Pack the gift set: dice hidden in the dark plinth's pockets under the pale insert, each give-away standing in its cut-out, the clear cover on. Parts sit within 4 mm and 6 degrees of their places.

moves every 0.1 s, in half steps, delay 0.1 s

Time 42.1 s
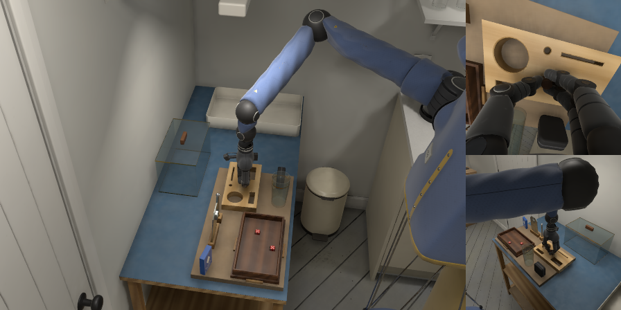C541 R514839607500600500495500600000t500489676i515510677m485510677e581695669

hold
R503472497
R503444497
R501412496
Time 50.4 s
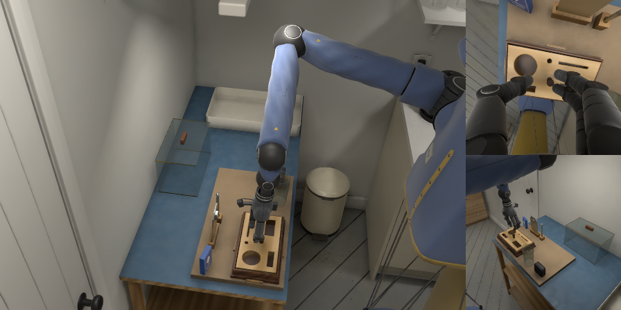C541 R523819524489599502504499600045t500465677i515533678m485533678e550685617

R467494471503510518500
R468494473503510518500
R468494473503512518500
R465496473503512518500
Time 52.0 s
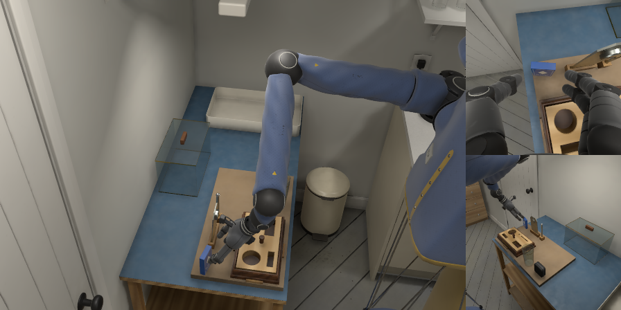C541 R491819505449584520537500593079t500448677i515550678m485550678e542687576

R496506502
hold
hold
hold
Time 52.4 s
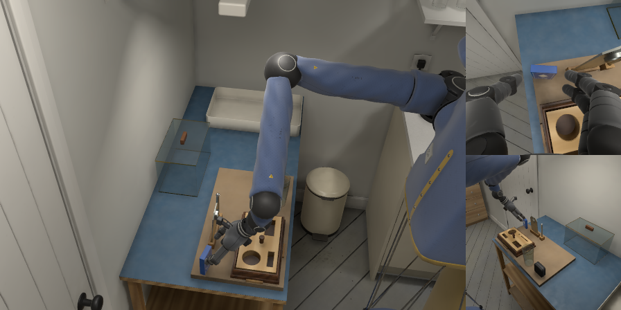C541 R489821505448583520537500593079t500449677i515550678m485550678e542688576

hold
R503498497502500501500
R496508499
R485524503
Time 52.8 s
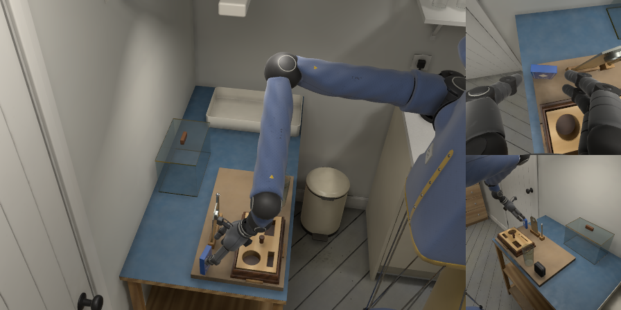C541 R489821505448583521537500593079t500448677i515550678m485550678e542688576

R477538509
R472544511
R474542509502500501500
R479532506
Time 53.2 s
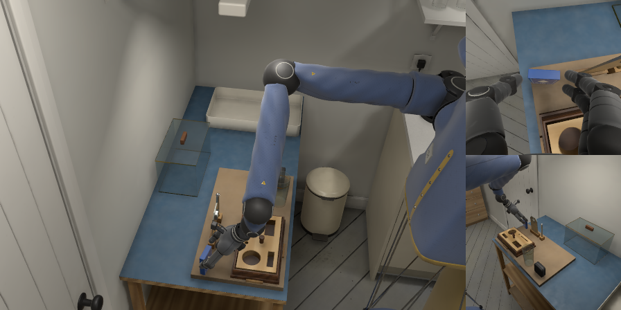C541 R484828507448583521538500593079t500448677i515550678m485550678e541694576

R489518504
hold
R501500498
hold
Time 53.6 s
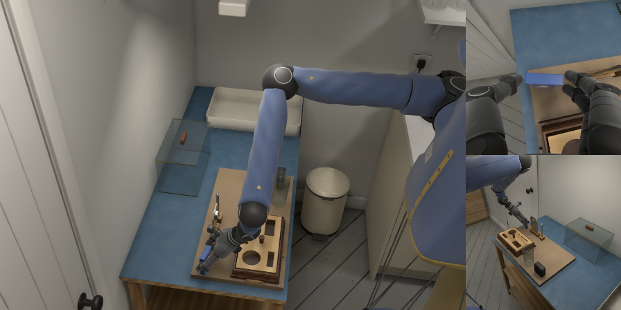C541 R481833508448583522538499593079t500448677i515550678m485550678e540698575

R501498498t500505500i500495500m500495500
hold
Rt500505500i500495500m500495500
Rt500505500i500495500m500495500
Rt500505500i500495500m500495500
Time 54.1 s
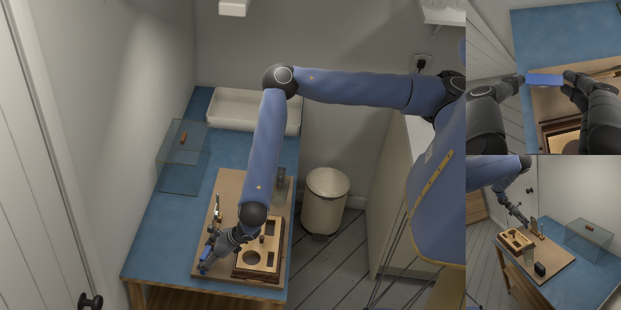C541 R481833508448583521537500593070t500453677i515545678m485545678e540698576

Rt500505500i500495500m500495500
Rt500505500i500495500m500495500
Rt500501500i500499500m500499500
Rt500507498i500495499m500495499
Rt500513497i500491498m500491498
Rt500517496i500487497m500487497
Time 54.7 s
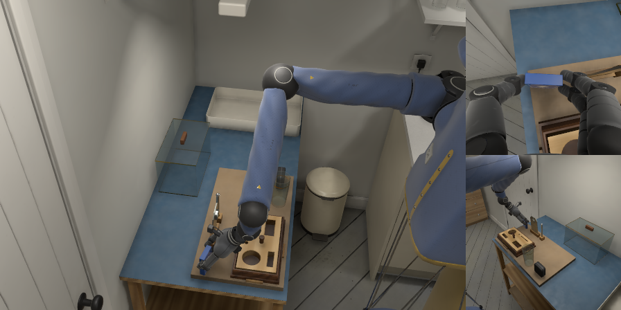C541 R481833508448583521537500593060t500458677i515541678m485541678e540698576

hold
Rt500517497i500487498m500487498
Rt500517496
hold
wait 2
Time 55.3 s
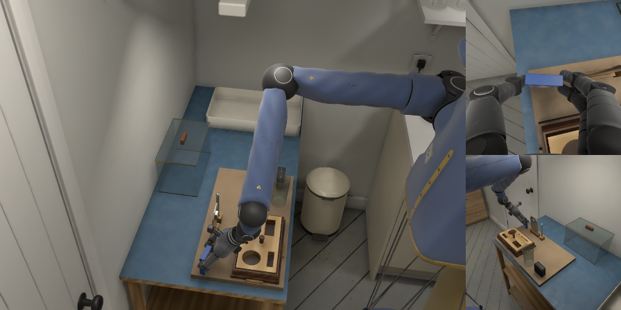C541 R481833508448583521537500593058t500460676i515540678m485540678e540698576

R503474497
R507448498
R530428499500496500500e507448516
R558424503500494500500e510438525
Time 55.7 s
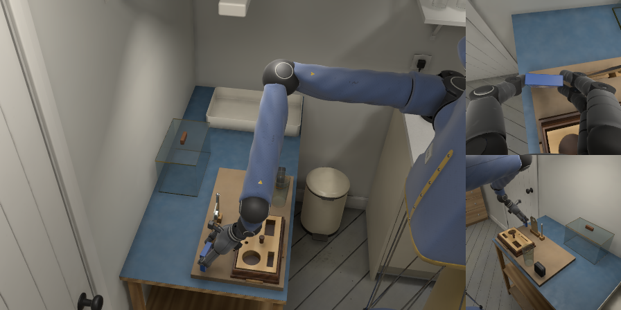C541 R482827508448582521537500593058t500460676i515540678m485540678e541695577

R585446505500490500500e509452526
R605472506501488498500
R613488507501488498500
R615492504501488498500e508462491
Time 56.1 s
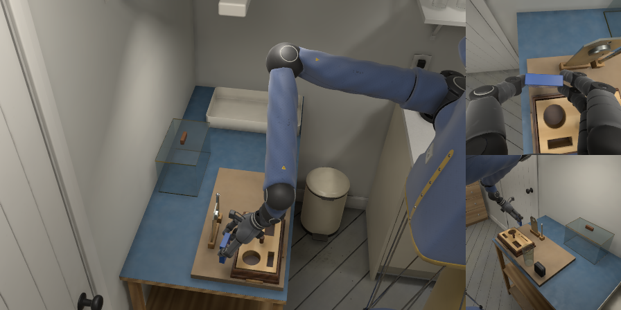C541 R501817509446582516529500596058t500460676i515540678m485540678e543683582

R614492505501486498500e512444471
R617492505501486498500e510454469
R617494505501488498500
R604498505501488498500e506476463
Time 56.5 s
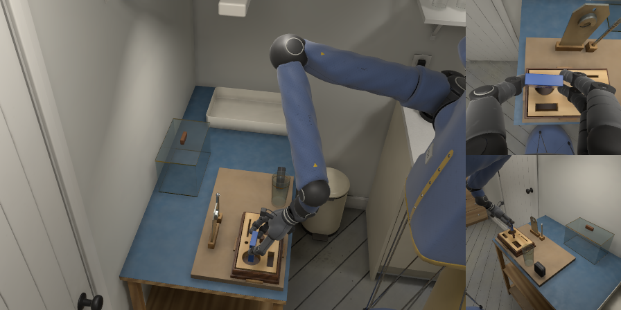C541 R525816511444582511519500598058t500460676i515540678m485540678e545674577

R574516503501492498500e507474446
R537530500501496498500e501498459
R515522497
hold
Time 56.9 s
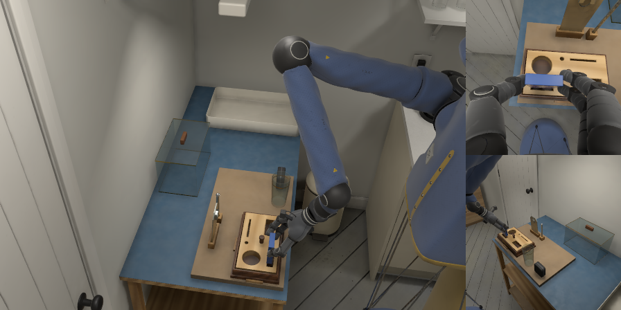C541 R538819511443582508514500599058t500460676i515540678m485540678e546670567

R503498500
hold
hold
hold
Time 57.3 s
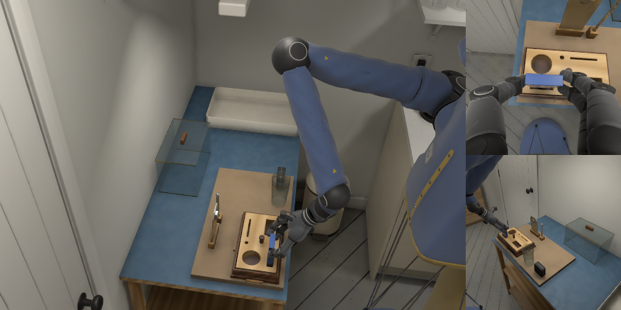C541 R538820512444583508514500599058t500460676i515540678m485540678e546671567

R501498496
R502498494
hold
hold
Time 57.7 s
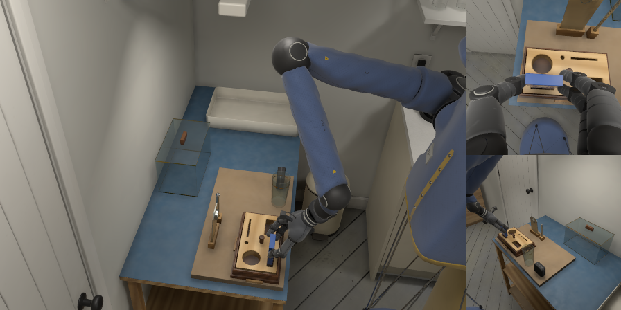C541 R538820511444583508514500599058t500460676i515540678m485540678e546671567

hold
R503500500
R503504500501502498500
R503508497
R503510497501502498500
R504510498
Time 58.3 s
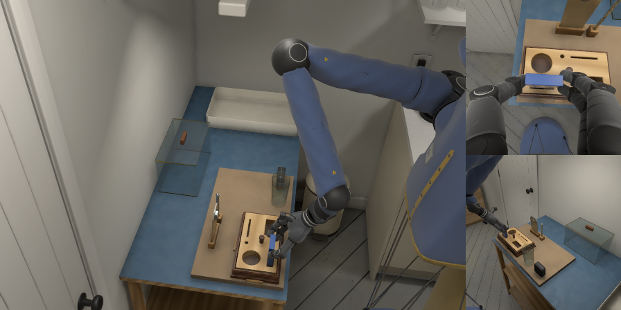C541 R538821511445583509515499599058t500460676i515540678m485540678e545672566

R503510500
R501508498
R501508498
R503508497
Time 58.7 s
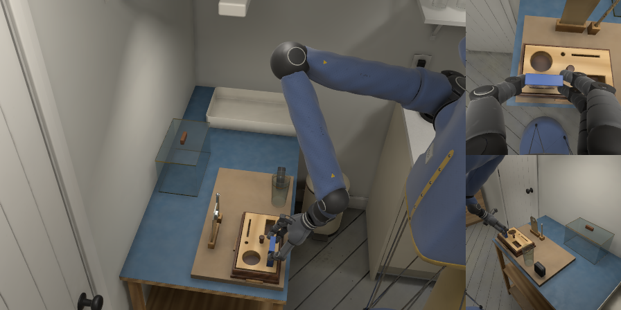C541 R538824511445583509515499599058t500460676i515540678m485540678e545674566

R503510497
R501508498
R501508498
R503508497
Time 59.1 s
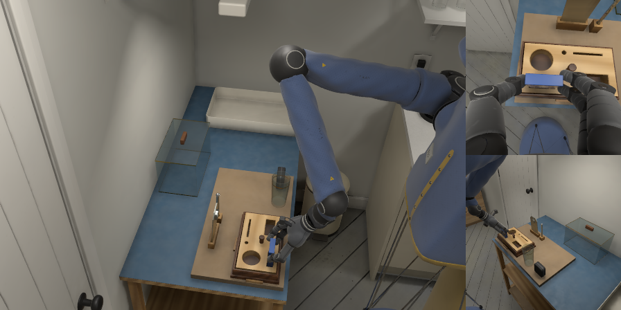C541 R538826511445583510515499599058t500460676i515540678m485540678e544676565

R503510497
R503510497
R501510498
R501506498
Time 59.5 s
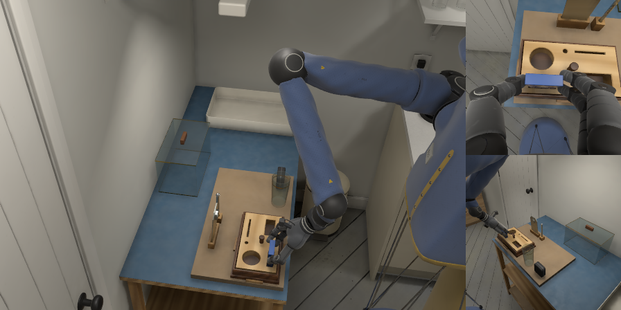C541 R538829511445583509515499599058t500460676i515540678m485540678e544679565

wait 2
R503498497t500514497i500489498m500488498
Rt500506499i500495499m500495499
Rt500499500i500501500m500501500
R501498498t500498500i500502500m500502500
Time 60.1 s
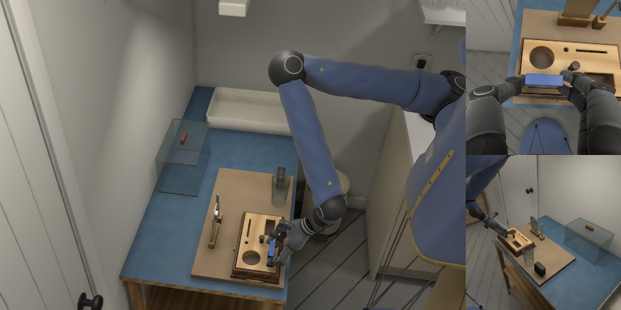C541 R538830511445583509515499599058t500460676i515540678m485540678e543680564

Rt500497500i500503500m500503500
Rt500497500i500504500m500504500
Rt500493500i500506500m500506500
hold
Rt500496500
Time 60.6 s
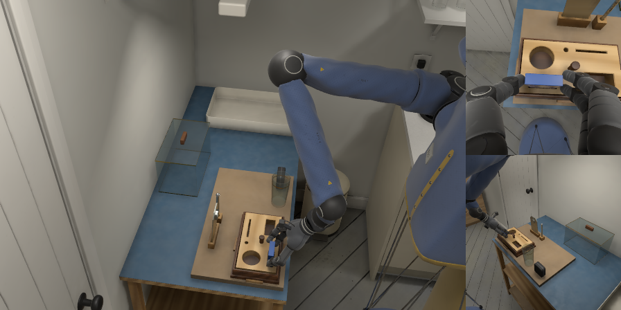C541 R538830511445583509515499599071t500453676i515546678m485546678e543680564

hold
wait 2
R501476498
R499450502e509458523
R487430515500496494500e516434567
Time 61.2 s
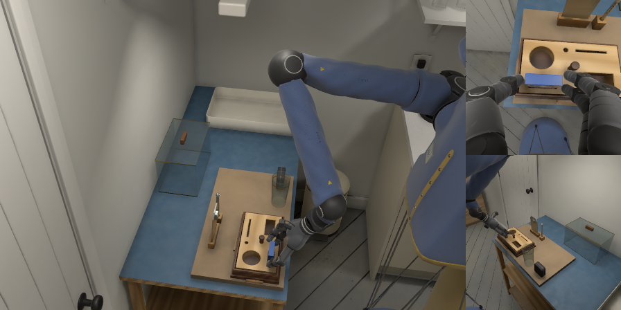C541 R538829511445583509515499599075t500450676i515548678m485548678e544679565

R474426533501492490500t500504500i500496500m500496500
R460442550500490487500t500512500i500488500m500488500
R451464558500488484500t500512500i500488500m500488500
R443478564499488483500t500512500i500488500m500488500
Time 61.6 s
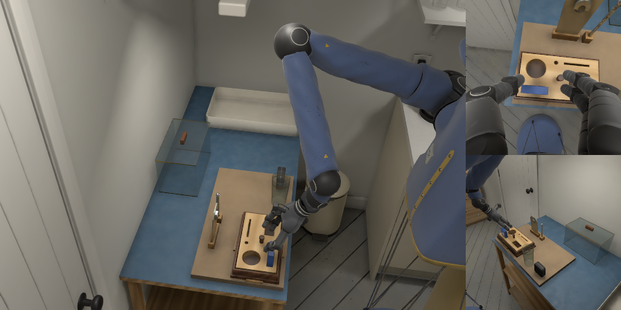C541 R533815518450586507511498599066t500455677i515544678m485544678e548665583

R441482566500486482500t500512500i500488500m500488500
R444486565500486482500t500512500i500488500m500488500
R443484564500486482500t500501500i500499500m500499500e539498615
R443484564499486483500t500506499i500495499m500495499
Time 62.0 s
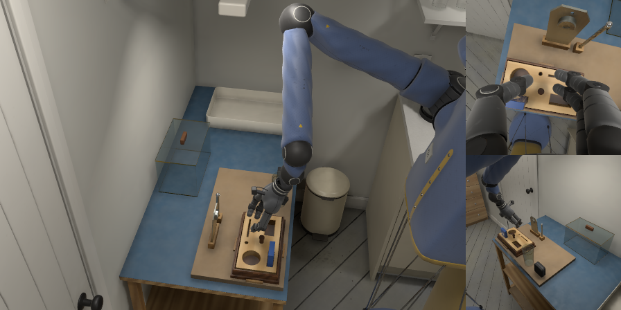C541 R522812530459591504501497600039t500469677i515530678m485530678e555663613

R441484566499486483500t500502500i500499500m500499500e534530605
R443484567500486482500t500507498i500494499m500494499e528540593
R441486568500486482500t500501500i500499500m500498500e525524566
R443486564500486482500t500502500i500498500m500498500e518506537
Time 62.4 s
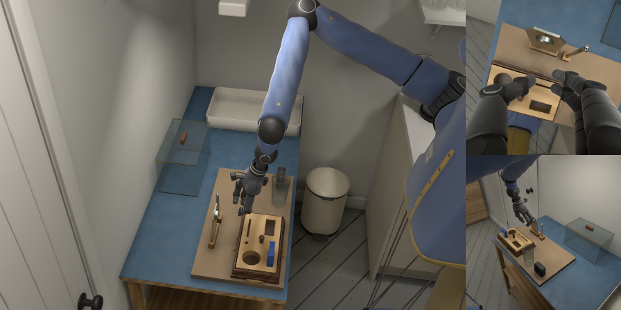C541 R508809547473596499489498599027t500475676i515525678m485525678e562667633

R444484560500486484500t500507499i500495499m500495499
R446488557502488486500t500500501i500500501m500499500
R452496553502490486500t500504499i500496499m500496499
R469512534501492490500t500497501i500501501m500501501
